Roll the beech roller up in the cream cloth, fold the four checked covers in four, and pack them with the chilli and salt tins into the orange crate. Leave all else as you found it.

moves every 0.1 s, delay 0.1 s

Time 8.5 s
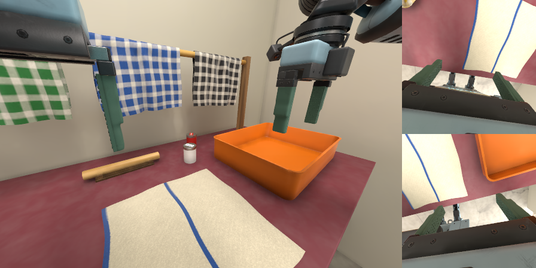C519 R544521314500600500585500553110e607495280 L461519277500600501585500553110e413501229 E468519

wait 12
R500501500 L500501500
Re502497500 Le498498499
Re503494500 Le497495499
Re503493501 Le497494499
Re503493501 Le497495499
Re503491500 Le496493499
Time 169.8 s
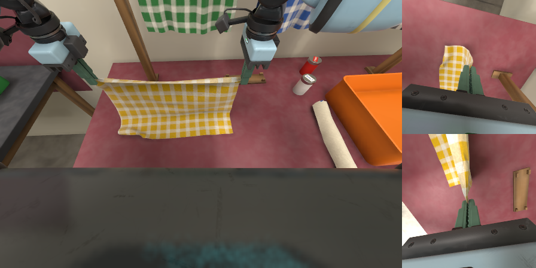C563 R530577331500600499499501600002e596522292 L415577331501600504498496600002e367536269 E500563

R500515519501500500500 L500515519
R500513519 L499514519499500500500
R499513518 L499513518
R500511515 L500511514499500500500
R500508510 L500508510
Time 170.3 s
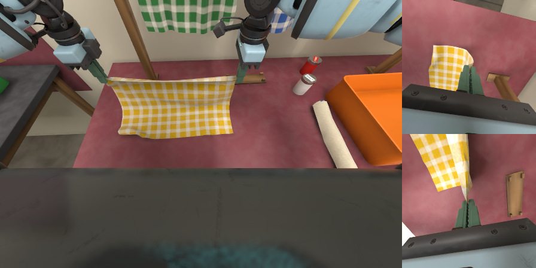C563 R529584341500600500499500600002e591526295 L414584341501600501498499600002e372539276 E500563

R500503504
R500501501 L500501501
hold
hold
hold
hold
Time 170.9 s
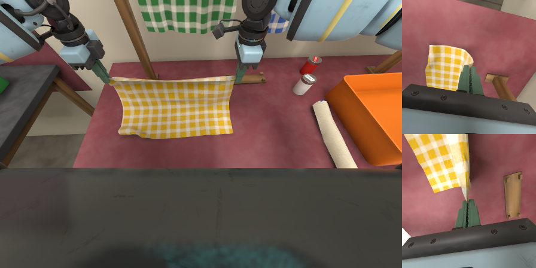C563 R529586343500600500499500600002e590528296 L414586343501600501498499600002e374540277 E500563

hold
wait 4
R500503503 L500502500
R500506506 L500505500
R500507506 L500508499e500499500
R500507504 L501507498
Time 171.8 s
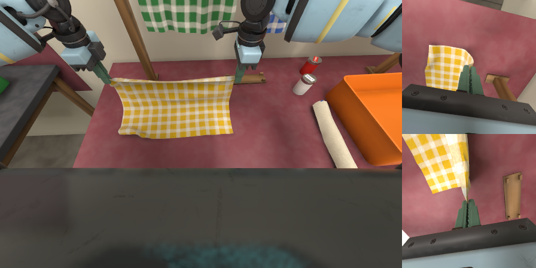C563 R529588345500600500499500600002e589528296 L414587343501600501498499600002e374540277 E500563

R499505498 L501503494500500500500
R500503492 L500502489
R500499485 L499500483
R500499480 L500500478
R500501478 L500501476
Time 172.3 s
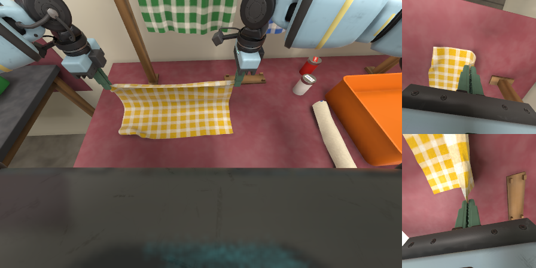C563 R529590341500600500499500600002e590529296 L415589337500600501498499600002e371541275 E500563

R501503478e510496495 L500503477
R501506478 L500506478
R500510477499500500500 L500510477
R501513478 L500513478
R501514480 L501514480
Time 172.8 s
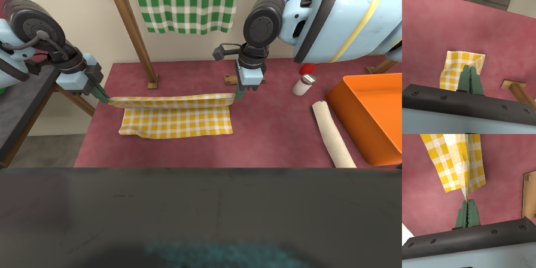C563 R529593329500600500499500600002e596529293 L415593325500600501498499600002e365542267 E500563

R500516481 L501515481
R500517481 L500517482
R500518483 L500518483
R500519485 L500519484
R500518486e501506500 L501518487
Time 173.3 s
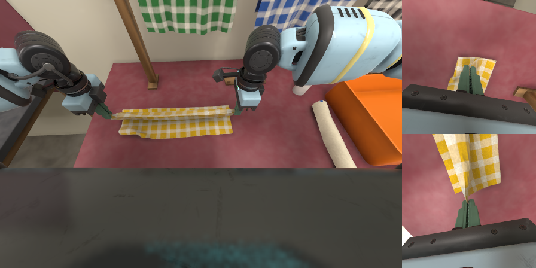C563 R530602320501600500499500600002e600533292 L415602315500600501498499600002e361545261 E500563

R500517488e501506500 L500518489
R500517490e501507500 L500517490
R499516491e501507500 L500516490
R499516492e499507501 L500516492
R499515494 L500515494
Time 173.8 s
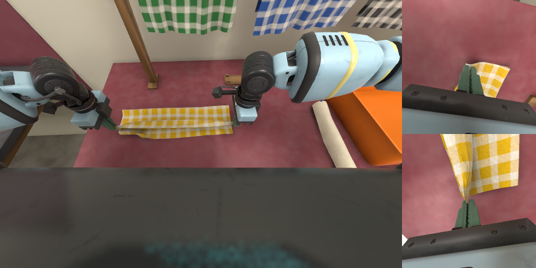C563 R529611314501600500499500600002e600537292 L415611309500600501498499600002e359548257 E500563

R500514497 L500514497
R500511500 L500511500
R500510501 L500511501e501500502
R500509502 L500509502
R500507502 L500506503
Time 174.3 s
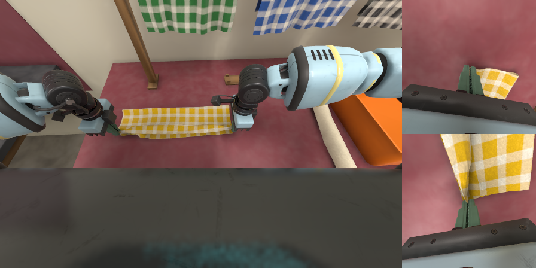C563 R529618313501600500499500600002e599541293 L415619308500600501498499600002e360550257 E500563

R499505502 L500505502
hold
hold
hold
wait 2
R501499498 L500499497
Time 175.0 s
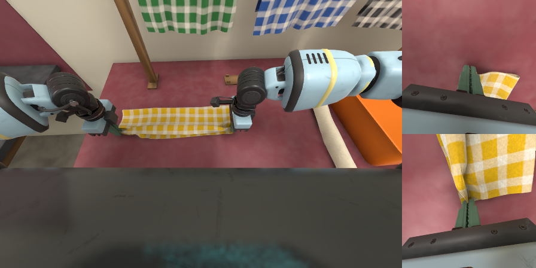C563 R529620314501600500499500600002e599542293 L415620309500600501498499600002e360550257 E500563

R501499495 L500499494
R500499494 L500499493
R500499494500500500520 L500499494500500500520
L500499496
hold
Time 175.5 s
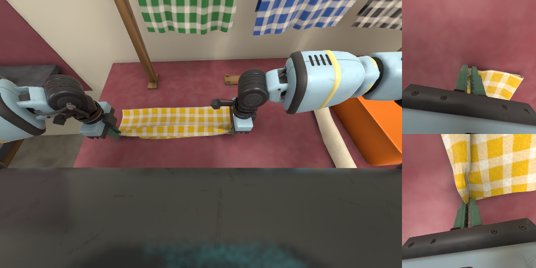C563 R529619311501600500499500600020e600542292 L415619306500600501498499600022e359550255 E500563

hold
hold
R502499499 L498500500
R504498499500500500504 L495499499500500500503
R506497499 L493497499
R508494499500500500506 L492494499
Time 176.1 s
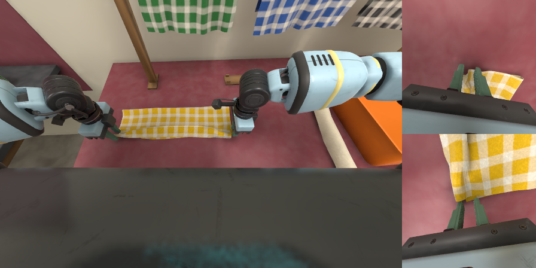C563 R530619311501600500499500600022e601541292 L414619306500600501498499600025e359550255 E500563

R510490499500502500500 L492490500500498500500
R510486500500504500500 L492486500500496500504
R509482500499505500500 L493481501500495500500
R509478500499506500504 L494478501500494500503
R509479500500509500500e509487493 L497479502500493500500
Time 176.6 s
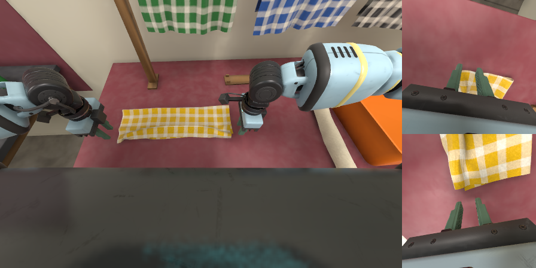C563 R535611311501600500505500600032e607537288 L410611306500600501492499600033e356547250 E500563

R509482501500513500503e509489493 L499482503499491500503
R508484501500514500500e507492494 L501484505499490500500
R507486502500514500500e507492494 L502486507500490500500
R505490501500512500500 L502489506500493500500
R503493501500508500500 L502493505500495500500
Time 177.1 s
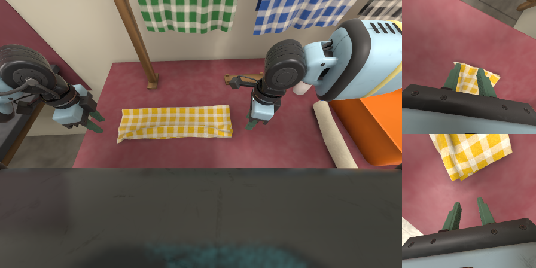C563 R539603311500600500526500597035e610533285 L410603308500600500477500597035e357545251 E500563

R502497500500504500500 L501498502
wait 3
L500500500
hold
R499501501
hold
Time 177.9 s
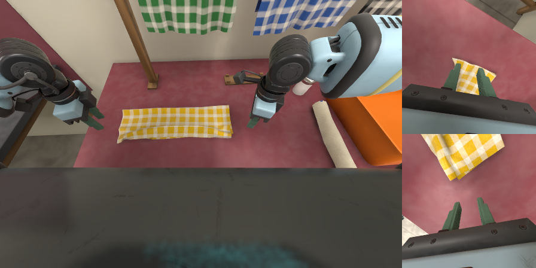C563 R540601311500600500533500594035e611532284 L410601309501600500473500596035e357545253 E500563

R500500500
hold
hold
R504499500500501500500 L509499502500503500503
R509499499500502500500 L519498504500508500504
R515498499500502500500 L529497506500512500500
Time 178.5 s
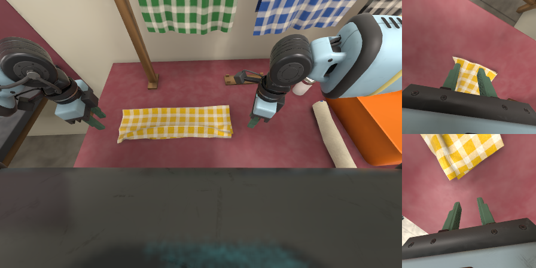C563 R541601311500600500534500594035e612532284 L413601310501600500476500597039e358545254 E500563

R518498499500503500500 L535497508500515500500e516498529
R518498498500503500500 L538497508500517500500
R518498498499503500500 L537497508500517500504
R518497499500503500500 L537498507500516500500
R517497499500504500500 L537499507500516500500
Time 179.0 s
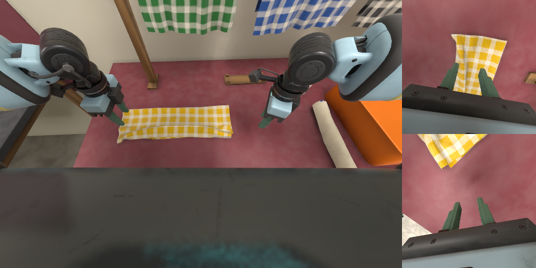C563 R551600310500600500539500592035e618533278 L432599314500600500505500600043e367545269 E500563

R517498498500504499500 L537499507500516500500
R517498498500503499500 L536499507500516499504e525498525
R516498499500503500500e511497487 L536499507501517499500
R516497499500503500500 L536499506501517500500
R515497499500503500500 L536499505500516500500
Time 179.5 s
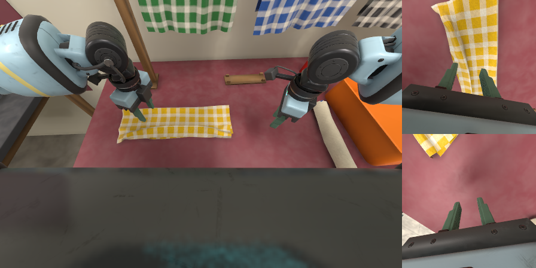C563 R560598309500600500545500589035e625533271 L451599318500600501535499594047e380545283 E500563

R515499499500504500500 L535501505500516500503
R515498499500504500500 L535500505500516500500
R514498499500504500500 L534500505500516500500
R514498499500504500500 L534500505500517499500
R514498499500505500500 L533501505500517499500
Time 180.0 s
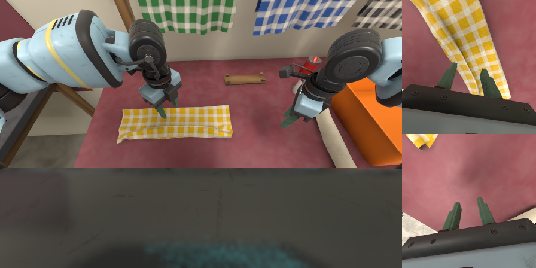C563 R568597309500600500551500586035e629533265 L470599320500600500562500579050e397545294 E500563

R513498499500506500500 L533502504501516500500
R513498500500505500500 L533503504501516500500
R513498500500505500500 L532504504500516500500
R512499499500505500500 L532505505500516500500
R512499499500505500500 L532505504500517499500
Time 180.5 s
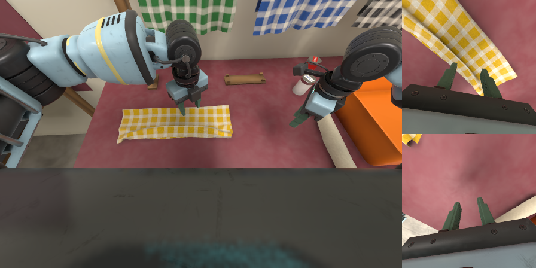C563 R575596308500600500559500581035e633534259 L488600323500600500583500556050e413546300 E500563

R512498499500505499500 L532506503500517499500
R512498499500506499500 L533507503501516500500
R511498500500506500500 L533508502501516500500
R510498500500505500500 L534508502500516500500
R510498500500505500500 L534510502500516500500
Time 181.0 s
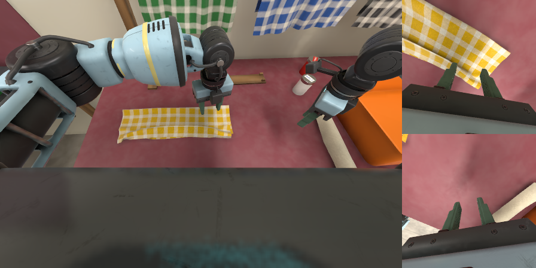C563 R582595308500600500568500573035e636535253 L508604325500600500597500525050e434548302 E500563

R510499501500506500500 L535517501500515499500
R509499500500507500500 L535522500501514499500
R506499500500506500500 L528522500501511500500
R504499500500505500500 L520517500500507500500
L510510500
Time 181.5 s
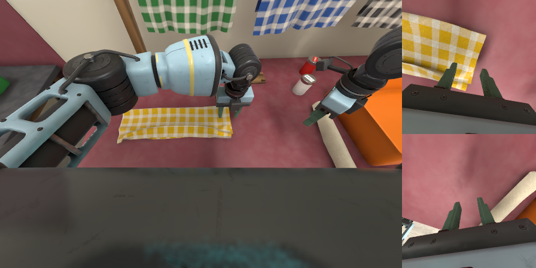C563 R586595308500600500575500566035e637536251 L523614325500600500600500503050e449552300 E500563

hold
hold
R500500500
hold
hold
L500502498500501501497
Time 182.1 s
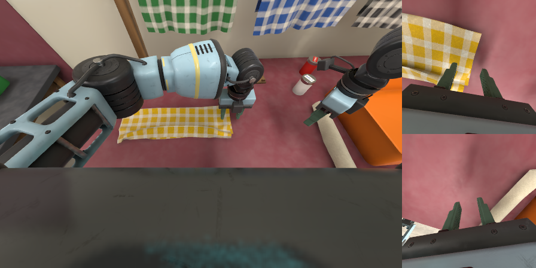C563 R586595308500600500576500565035e637536251 L524615325500600500600500502050e452554300 E500563

L499505495500501503490
L499508493500501505500
L499509494500500505500
L500509496500500503500
L500508499
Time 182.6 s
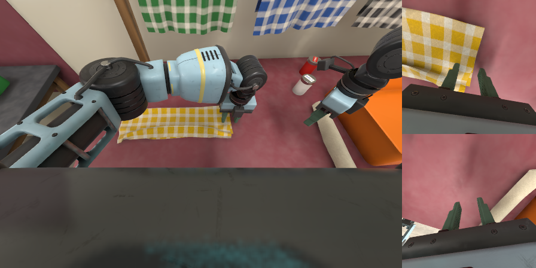C563 R586595308500600500576500565035e637536251 L524619323494600500600506501040e455555299 E500563

L500508500
L500507500
L500505500
hold
L498503500
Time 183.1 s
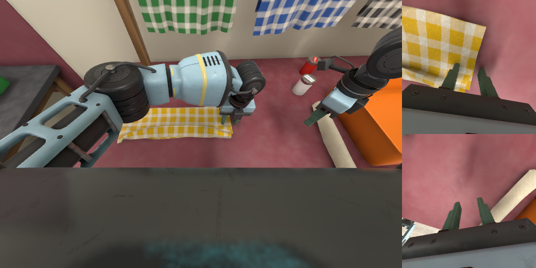C563 R586594308500600500576500565035e637536251 L524621323494600500600506501040e456556299 E500563

L496503500500500501493
L495502500
L494502500500500501488
L493502501
L494502501500500501493
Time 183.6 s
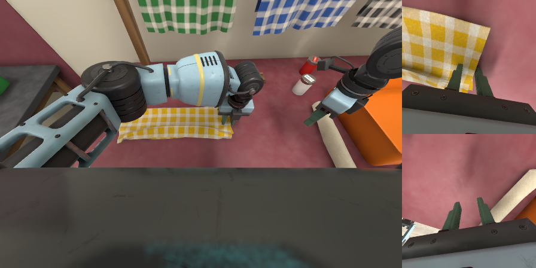C563 R586595308500600500576500565035e637536251 L523621323494600501600506501027e454556299 E500563

L495502500
L496502499500500500497
hold
hold
hold
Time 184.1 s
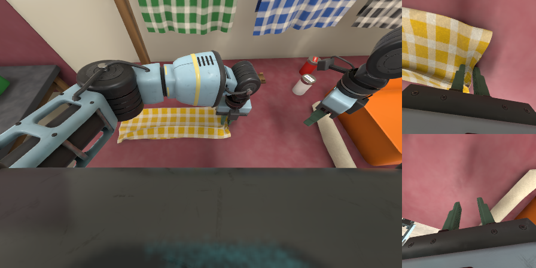C563 R586595308500600500576500565035e637536251 L521621323493600501600507501018e452556299 E500563

L499502500499500500495
hold
hold
hold
L499502500500500500493
L498501500500500500493
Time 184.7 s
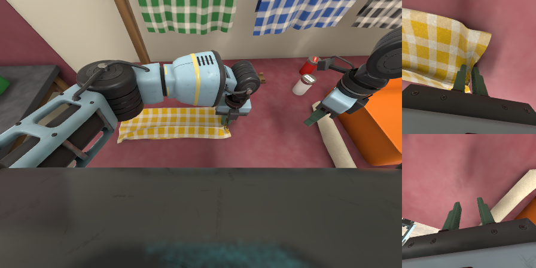C563 R586595308500600500576500565035e637536251 L521621323493600500600507501014e452556299 E500563

L498501501
L498501501500500500495
L498501500
hold
hold
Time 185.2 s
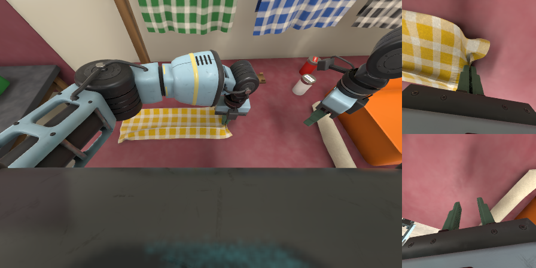C563 R586595308500600500576500565035e637536251 L520621323493600500600507500003e451556300 E500563

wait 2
L499498500
L497495500
L495491500500499499500
L493488500
L491485500500500499500
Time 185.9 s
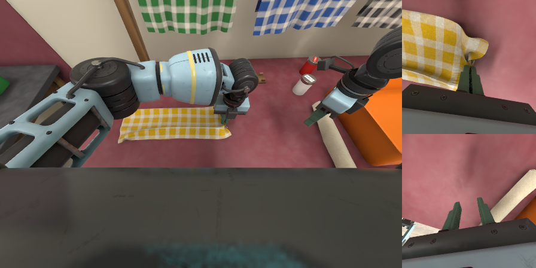C563 R586595308500600500576500565035e637536250 L519619323494600500600506501003e449555300 E500563

L490484500
L488483501500500498500
L485482500
L482481500500500498500
L481480500
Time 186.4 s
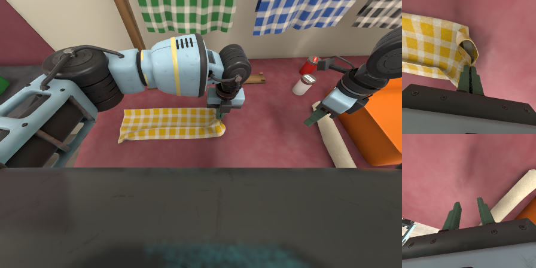C563 R586595308500600500576500565035e637536250 L512610323496600501600503501003e441550302 E500563

L479480500499500498500
L479480500
L479480500500500498500
L479480500
L479480501500500499500
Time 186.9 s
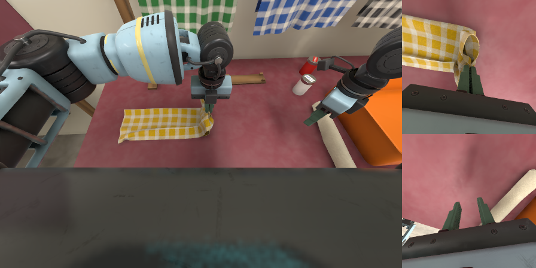C563 R586595308500600500576500565035e637536250 L502599322500600501600500501003e427545302 E500563

L479480500499500498500
L479480500
L478480500500500499500
L478481500500500499500
L479481501500500498500e478489494
